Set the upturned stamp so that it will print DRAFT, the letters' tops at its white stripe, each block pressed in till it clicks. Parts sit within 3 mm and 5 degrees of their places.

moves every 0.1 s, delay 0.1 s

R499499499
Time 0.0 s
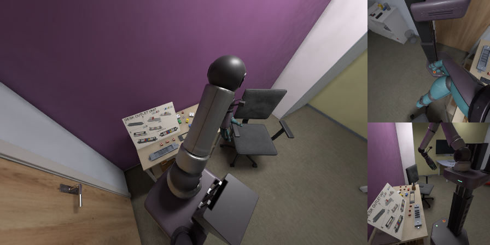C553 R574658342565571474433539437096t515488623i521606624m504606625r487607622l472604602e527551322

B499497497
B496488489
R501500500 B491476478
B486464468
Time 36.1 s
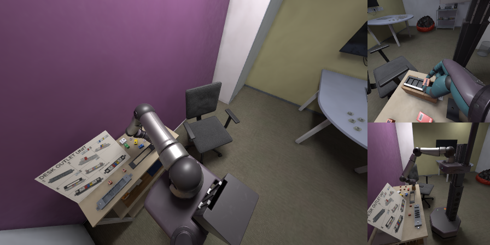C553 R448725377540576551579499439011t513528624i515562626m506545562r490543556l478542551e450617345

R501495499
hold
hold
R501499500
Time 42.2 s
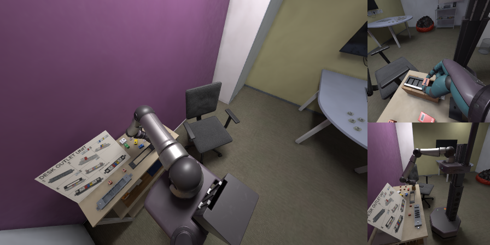C553 R448727378542574553578500438011t515528625i515561626m506545562r490543556l478542551e450620345

R501490499
hold
hold
hold
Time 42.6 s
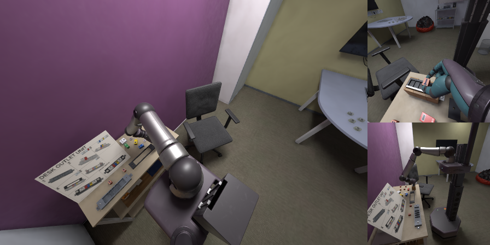C553 R448723378542574553578500438011t515528625i515561626m506545562r490543556l478542551e450616345

R501500499
R500501498
R498503496
R496504494
R496505492
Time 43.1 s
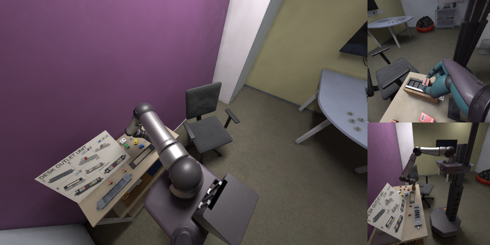C553 R447723377542574553578500438011t515528625i515561626m506545562r490543556l478542551e450616345

R496505492500499500500
R497504494
R498502496
hold
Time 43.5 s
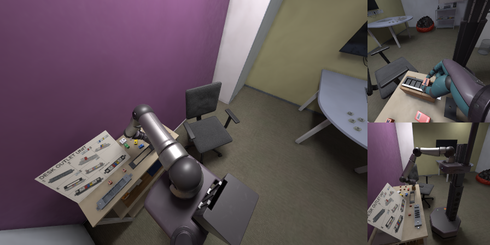C553 R446725375541574553579500439011t515528625i515561626m506545562r490543556l478542551e449618344

hold
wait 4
R499504498506500496500
R498509497512500492500
R498511496511500492500
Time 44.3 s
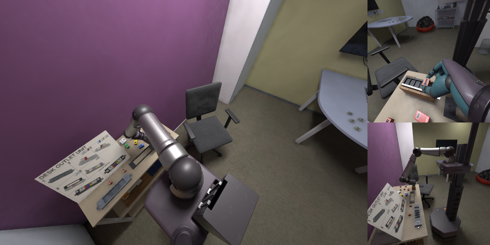C553 R446725375542573554579500438011t515528625i515561626m506545562r490543556l478542551e448619344

R499509497507500495500
R500505498
R500503498
R500502499498499501500
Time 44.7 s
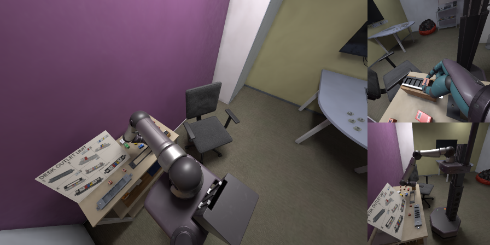C553 R445728374547564561579501439011t515528625i515561626m506545562r490543556l478542551e444626340

R501502500496500503500
R502502501493500506500
R503502502492500507500
R503501502
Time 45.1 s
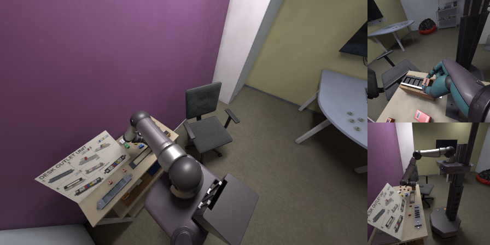C553 R445729374545567559579500439011t515528625i515561626m506545562r490543556l478542551e445625341

R502500501496500503500
hold
hold
hold
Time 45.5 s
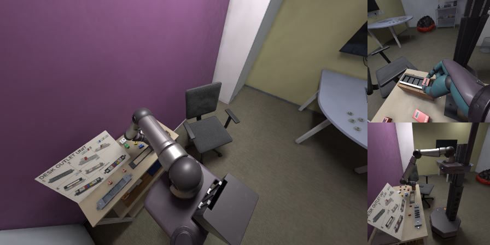C553 R445730374542572555579501439011t515528625i515561626m506545562r490543556l478542551e447623343

R501499499t500511497i502490497
R501498499t500504499i501497499
R501497499t500499500i500501500
R501496500t500497500i499503500
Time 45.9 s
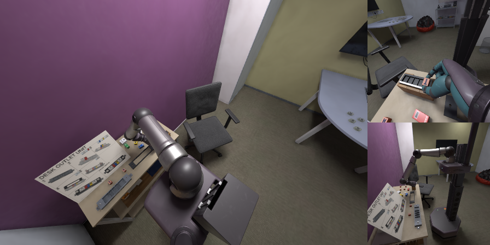C553 R445730374542573555579501439012t515527625i516563626m506545562r490543556l478542551e447623343

R501492500t500495500i499504500e496494498
R501486500t500489499i499513499m500499505r500498504l501498503e498487499
R500479501500499500500t500494500i500510500m500499504r500499503l501497505
R499474503500497500500m500499507r500498506l500499503
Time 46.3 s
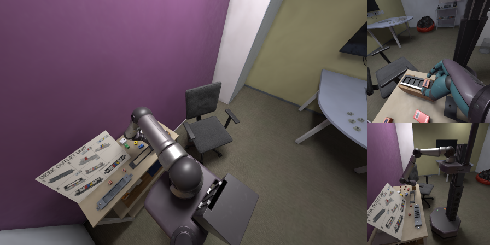C553 R445727374542573555579501439024t515519624i515572626m506544565r490541558l478541552e447621343

R498476507500494500500t500501500i500501500m500499507r500499504l501499505
R496481513499490501500m500500506
R494488521498484501500m500500504r500500502l501499504
R492494529497478501500r500500502
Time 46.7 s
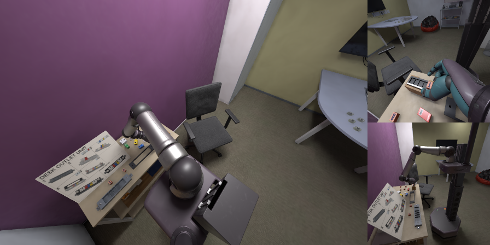C553 R444720377537573557584501445025t515519624i515575626m506544573r490540563l479539558e447614343

R489497537497472502500r500500502l500500501
R487499543496467502500r500500502
R485499548495464501500
R484498552495461500500
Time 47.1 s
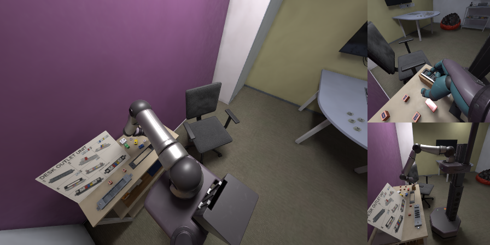C553 R439720390516576563597501474025t515519624i515575626m506543574r490540565l478539559e448610343

R483498554495460500500
R483498554495460500500
R483499554495460499500
R483502553495461498500
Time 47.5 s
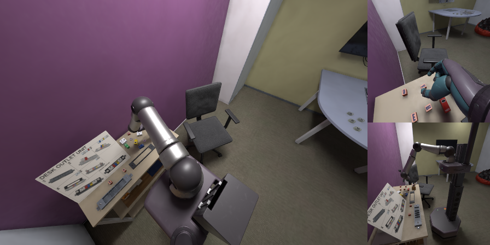C553 R432719408488580559598500519025t515519624i515575626m506543574r490540566l479539559e451606345

R485509550496463498500
R486518545496467498500
R489529538497473498500
R491536530498478499500
